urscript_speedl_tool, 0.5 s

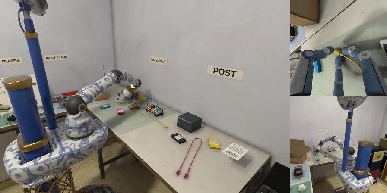R -235 580 1428, -66 72 21, 68 69 -23, 21, tips 0 -21 146, 15 9 146, -15 9 146. Base. Camera 602, 0 36 93, 100 0 0

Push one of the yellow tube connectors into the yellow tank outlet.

speedl(in_tool([0.000, 0.013, 0.014, 0.00, -0.01, -0.02]), a=5)
rq_move(212)
set_thumb([0.000, 0.000, 0.000])
set_index([0.003, 0.006, 0.004])
set_middle([0.000, 0.007, 0.004])
set_base([0.000, 0.000, 0.000])
